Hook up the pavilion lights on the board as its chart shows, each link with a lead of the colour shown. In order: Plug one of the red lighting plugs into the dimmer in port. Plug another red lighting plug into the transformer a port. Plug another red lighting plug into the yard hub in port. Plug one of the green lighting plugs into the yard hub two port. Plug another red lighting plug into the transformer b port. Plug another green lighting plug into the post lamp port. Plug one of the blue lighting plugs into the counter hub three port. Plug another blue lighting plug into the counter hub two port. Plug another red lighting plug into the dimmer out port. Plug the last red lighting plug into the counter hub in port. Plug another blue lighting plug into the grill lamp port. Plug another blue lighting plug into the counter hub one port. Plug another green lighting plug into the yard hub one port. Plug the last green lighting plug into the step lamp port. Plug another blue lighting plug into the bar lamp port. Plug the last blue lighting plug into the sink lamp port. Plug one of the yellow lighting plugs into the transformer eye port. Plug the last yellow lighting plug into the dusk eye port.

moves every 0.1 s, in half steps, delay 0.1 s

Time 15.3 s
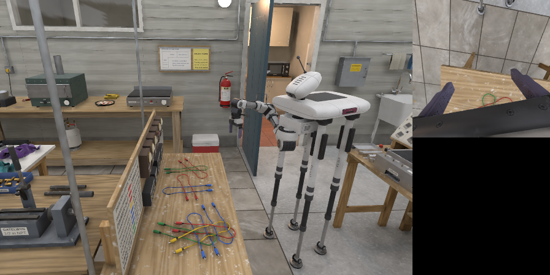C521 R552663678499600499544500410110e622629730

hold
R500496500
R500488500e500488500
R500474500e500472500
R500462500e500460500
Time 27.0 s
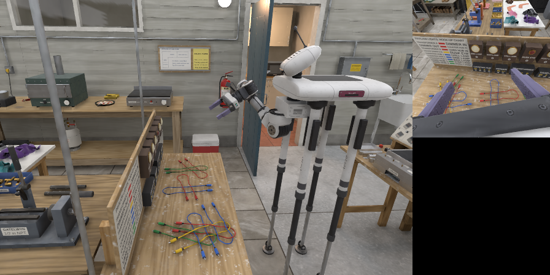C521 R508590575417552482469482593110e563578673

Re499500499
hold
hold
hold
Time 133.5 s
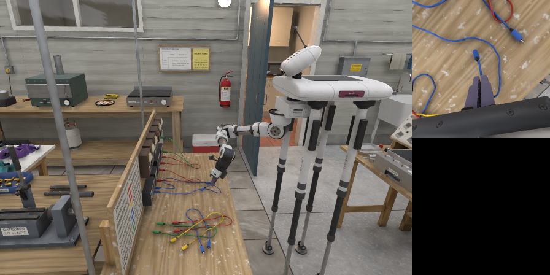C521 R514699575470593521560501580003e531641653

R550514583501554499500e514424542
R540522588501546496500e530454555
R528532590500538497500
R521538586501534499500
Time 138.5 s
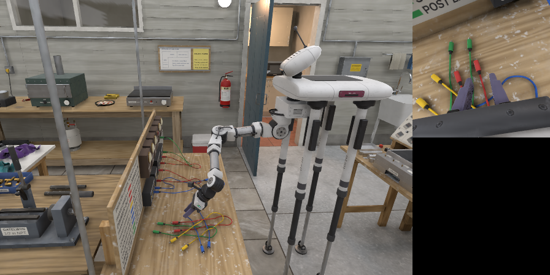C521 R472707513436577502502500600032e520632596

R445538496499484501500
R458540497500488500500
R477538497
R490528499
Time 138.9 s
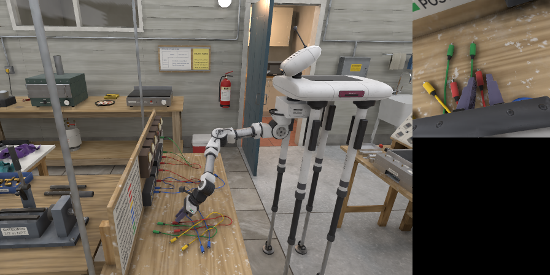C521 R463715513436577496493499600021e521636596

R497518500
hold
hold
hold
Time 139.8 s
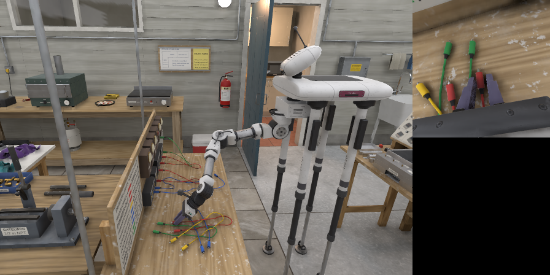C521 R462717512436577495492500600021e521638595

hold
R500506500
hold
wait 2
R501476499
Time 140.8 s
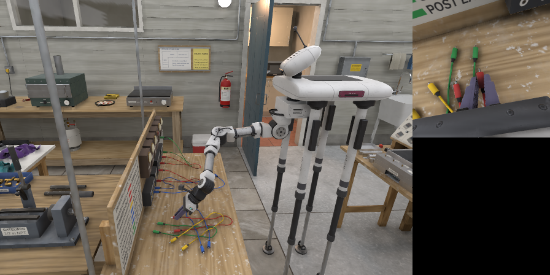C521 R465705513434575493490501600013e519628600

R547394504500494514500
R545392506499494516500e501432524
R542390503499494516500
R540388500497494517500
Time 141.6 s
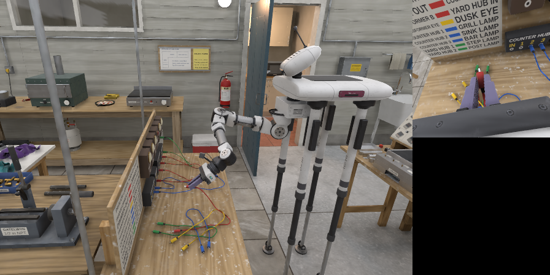C521 R482659514419557484481500598013e521602610

R530384499496494518500e518442516
R528384497496494518500e510472518
R524386499496494518500e506484520
R523386497496492518500e503494517
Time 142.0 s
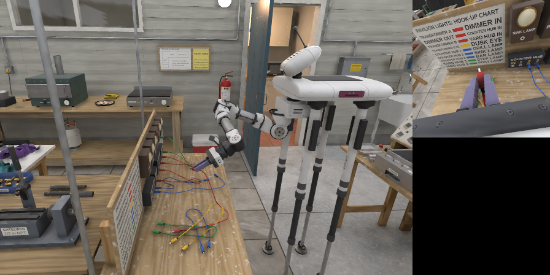C521 R488635513413545479477500597013e524594613

R521382496496492518500e507484513
R518382496494492517500e506490508
R517382494494492517500e504490507
R516384496494494517500e508480506
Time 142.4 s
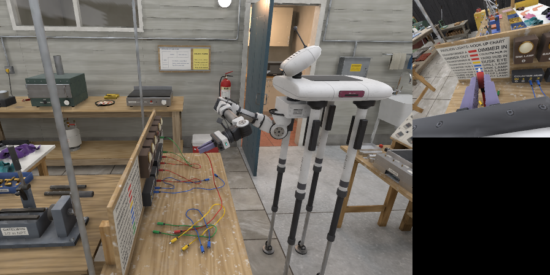C521 R492611512410534472471501596013e525592616

R513382496494494517500e507482501
R511380497496494516500e504490499
R508382500496494513500e508482500
R507382504496496513500e507484496
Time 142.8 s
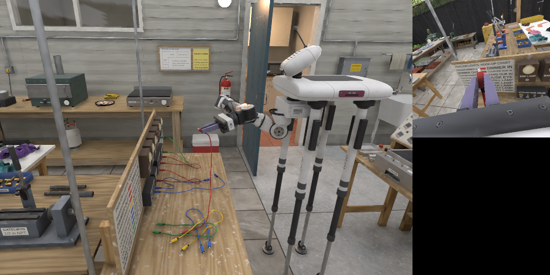C521 R494587512408523468467500594013e527588616

R504380507496498513500e504488490
R503382508496500513500e508480489
R501384510496500513500e508480486
R501386510496500513500e506486480
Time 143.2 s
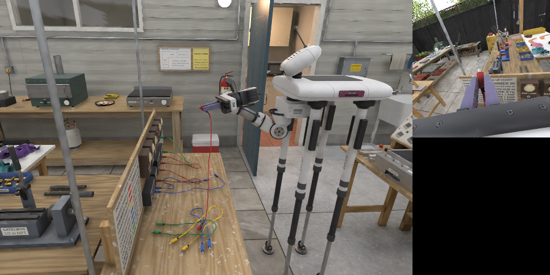C521 R495562513407515466466500594013e528584614

R499394510496500510500e510480484
R499416507497500508500e513476490
R503440506496500507500e513478496
R503470503
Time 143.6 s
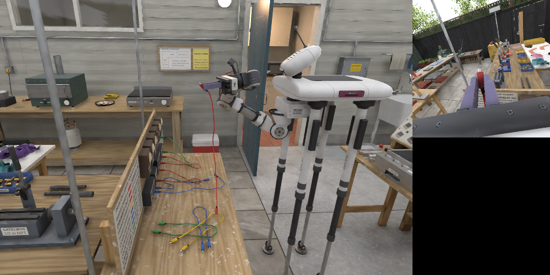C521 R495543515407509466465500594013e530580611

R500490500
R497500500
hold
hold
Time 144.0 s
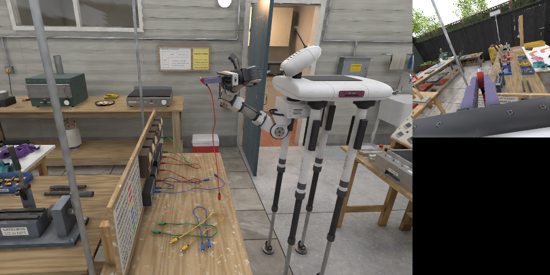C521 R495540515406507465465500594013e531579611

hold
hold
hold
hold
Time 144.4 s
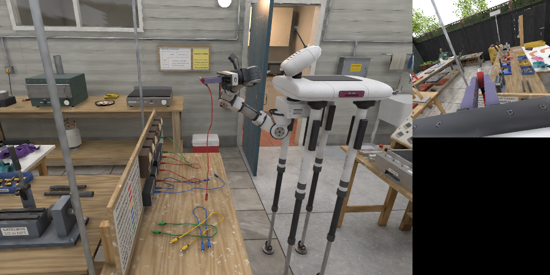C521 R495540515406507465465500594013e531579611

hold
hold
hold
hold
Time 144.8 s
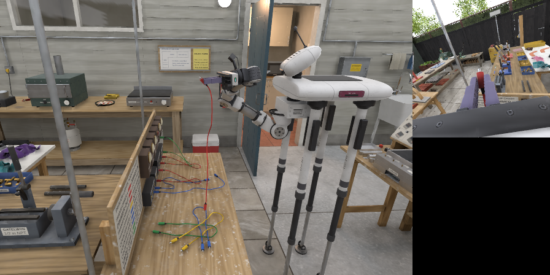C521 R495540515406507465465500594013e531579611

hold
hold
hold
hold
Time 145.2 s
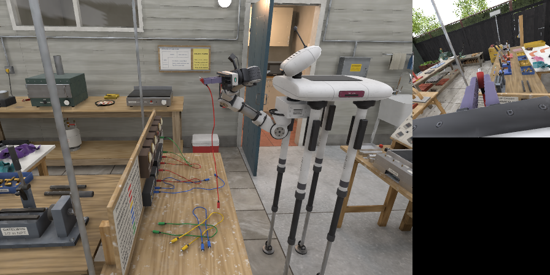C521 R495540515406507465465500594013e531579611

hold
hold
hold
hold
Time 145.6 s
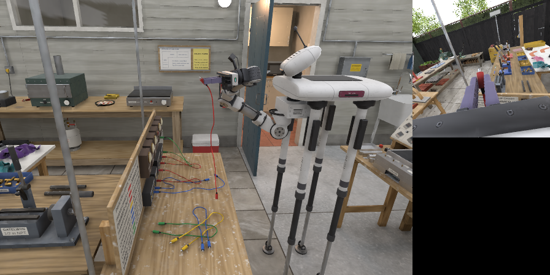C521 R495540515406507465465500594013e531579611

hold
hold
hold
hold
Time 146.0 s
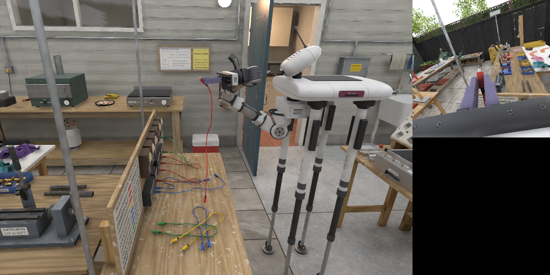C521 R495540515406507465465500594013e531579611

hold
hold
hold
hold
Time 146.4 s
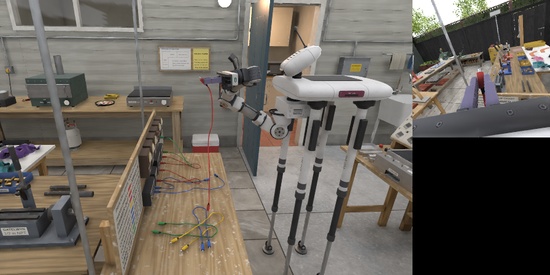C521 R495540515406507465465500594013e531579611

hold
hold
hold
hold
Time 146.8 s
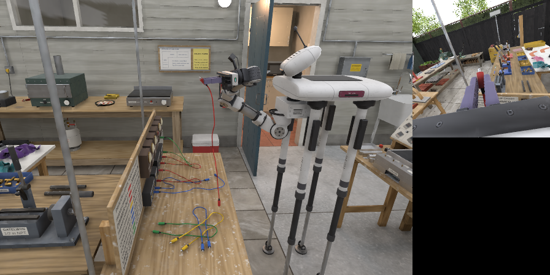C521 R495540515406507465465500594013e531579611

hold
hold
hold
hold
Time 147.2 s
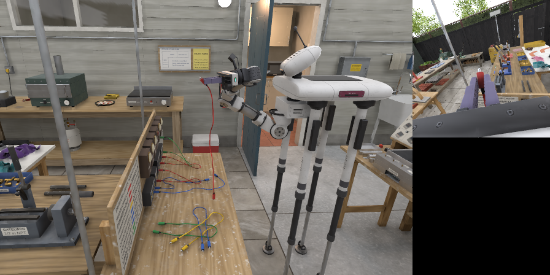C521 R495540515406507465465500594013e531579611

hold
hold
hold
hold
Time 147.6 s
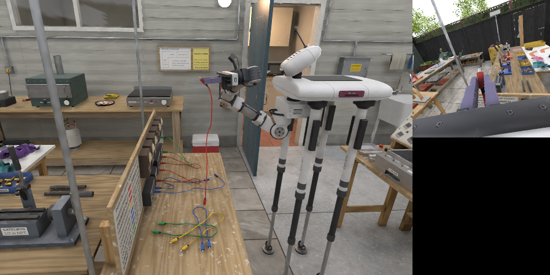C521 R495540515406507465465500594013e531579611

hold
hold
hold
hold
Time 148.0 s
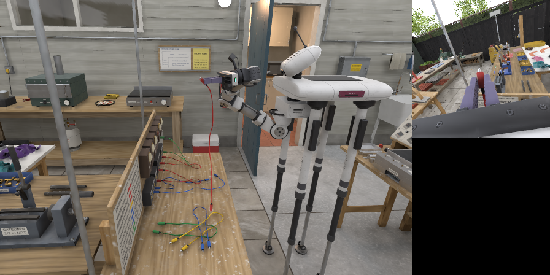C521 R495540515406507465465500594013e531579611

hold
hold
hold
hold
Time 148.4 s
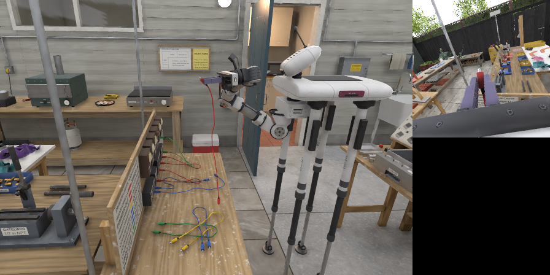C521 R495540515406507465465500594013e531579611

hold
hold
hold
hold
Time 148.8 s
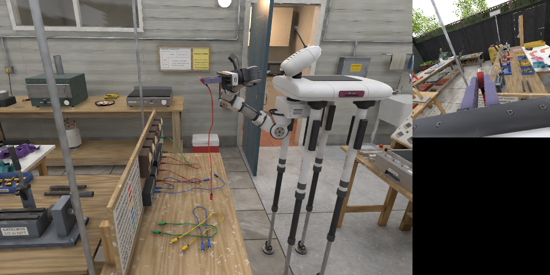C521 R495540515406507465465500594013e531579611

hold
hold
R497514525503502497500
R494528557503502494500
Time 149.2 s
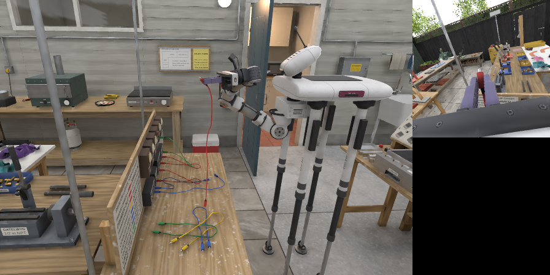C521 R495540515406507465465500594013e530580613

R489542585503504492500
R489550599503504489500
R489554605504506487500
R489556605504506487500
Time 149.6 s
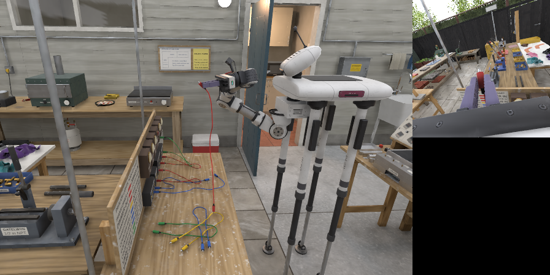C521 R493550533406514468467501595013e529588629

R490558606506506489500
R490560606504504487500
R490560606504504487500e513562578
R490560603504506487500
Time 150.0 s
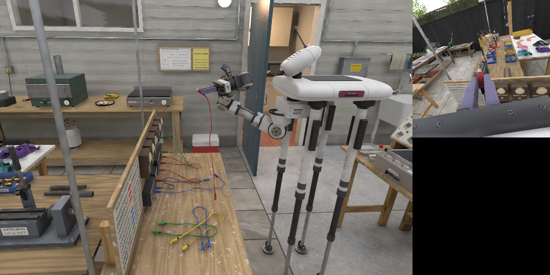C521 R491562555407522471471500596013e530599647

R493564600504506487500
R493566600504506487500
R490572598504506487500
R487576592504504487500
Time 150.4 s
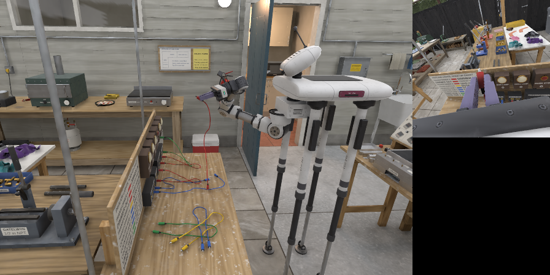C521 R490575576408531476474500597013e536613663

R486582585503504489500
R485588581503506489500
R483592576503506486500
R482594572503506486500
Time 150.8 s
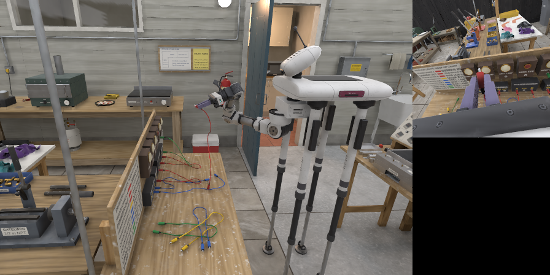C521 R487592593410539479478500597013e546630674

R479598567501504487500
R475602559503504489500e547586515
R468604547504506487500
R462606533503506486500
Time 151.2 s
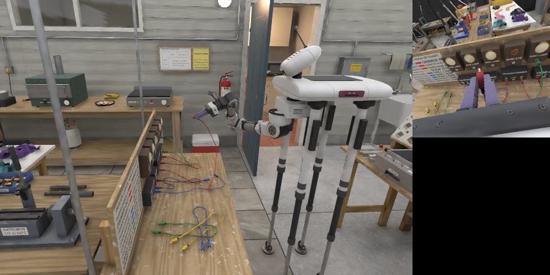C521 R483613607414547483480500598013e555648679

R455608517503506486500
R448606504501506487500
R443604494503504489500
R443604489501504487500
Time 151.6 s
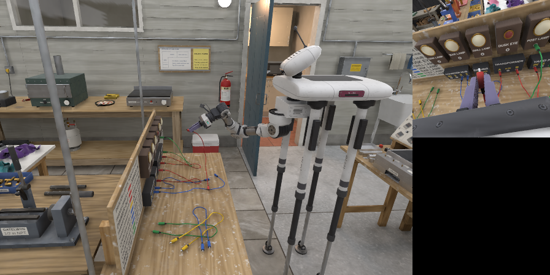C521 R473635609418556487484500599013e558659676

R445604487501506487500
R443602486501506487500
R442602485503504489500
R443602483501504490500
